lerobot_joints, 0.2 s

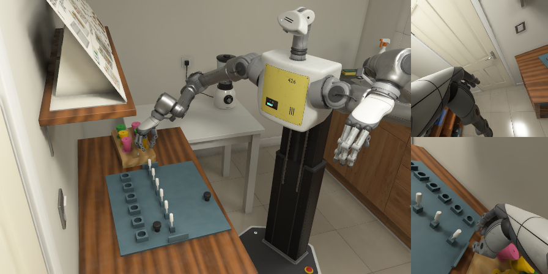R joints -4 63 -16 125 27 -69 57, 508 -460 1004, 0 -2 -100, 97 -25 1, 23, tips 16 32 133, 25 72 135, 7 72 135, -11 43 71. L joints 29 93 12 117 91 -93 36, 510 483 1426, 0 0 -100, -100 0 0, 104, tips 9 10 133, 25 -112 135, 7 -113 135, -11 -113 131. Torso joints 879. Base. Camera 1328 794 1901, -60 -63 -49, -73 68 2
{"right_j1.pos": -3.6, "right_j2.pos": 63.4, "right_j3.pos": -15.6, "right_j4.pos": 125.3, "right_j5.pos": 26.5, "right_j6.pos": -68.8, "right_j7.pos": 56.6, "right_grip.pos": 22, "right_thumb_x.pos": 15.6, "right_thumb_y.pos": 32.4, "right_thumb_z.pos": 133.4, "right_index_x.pos": 25.5, "right_index_y.pos": 71.6, "right_index_z.pos": 135.1, "right_middle_x.pos": 6.6, "right_middle_y.pos": 72.0, "right_middle_z.pos": 134.6, "right_ring_x.pos": -10.8, "right_ring_y.pos": 43.4, "right_ring_z.pos": 70.5, "left_j1.pos": 29.5, "left_j2.pos": 93.0, "left_j3.pos": 11.8, "left_j4.pos": 117.3, "left_j5.pos": 91.1, "left_j6.pos": -93.1, "left_j7.pos": 35.7, "left_grip.pos": 100, "left_thumb_x.pos": 8.8, "left_thumb_y.pos": 9.9, "left_thumb_z.pos": 133.1, "left_index_x.pos": 24.9, "left_index_y.pos": -112.5, "left_index_z.pos": 134.8, "left_middle_x.pos": 6.5, "left_middle_y.pos": -112.6, "left_middle_z.pos": 135.3, "left_ring_x.pos": -11.4, "left_ring_y.pos": -113.3, "left_ring_z.pos": 131.3, "t1.pos": 879.2, "forward.pos": 0.0, "left.pos": 0.0, "turn_left.pos": 0.0}

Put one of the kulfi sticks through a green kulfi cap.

{"right_j1.pos": 0.1, "right_j2.pos": 61.1, "right_j3.pos": -19.8, "right_j4.pos": 123.9, "right_j5.pos": 26.6, "right_j6.pos": -67.2, "right_j7.pos": 53.7, "right_grip.pos": 28, "right_thumb_x.pos": 14.9, "right_thumb_y.pos": 28.0, "right_thumb_z.pos": 134.2, "right_index_x.pos": 25.8, "right_index_y.pos": 73.4, "right_index_z.pos": 135.3, "right_middle_x.pos": 6.6, "right_middle_y.pos": 73.8, "right_middle_z.pos": 135.2, "right_ring_x.pos": -10.8, "right_ring_y.pos": 43.5, "right_ring_z.pos": 70.9, "left_j1.pos": 29.3, "left_j2.pos": 92.9, "left_j3.pos": 12.1, "left_j4.pos": 117.3, "left_j5.pos": 91.2, "left_j6.pos": -93.2, "left_j7.pos": 35.7, "left_grip.pos": 100, "left_thumb_x.pos": 8.8, "left_thumb_y.pos": 9.9, "left_thumb_z.pos": 133.1, "left_index_x.pos": 24.9, "left_index_y.pos": -112.5, "left_index_z.pos": 134.8, "left_middle_x.pos": 6.5, "left_middle_y.pos": -112.6, "left_middle_z.pos": 135.3, "left_ring_x.pos": -11.4, "left_ring_y.pos": -113.3, "left_ring_z.pos": 131.3, "t1.pos": 879.2, "forward.pos": -0.1, "left.pos": 0.0, "turn_left.pos": 0.0}
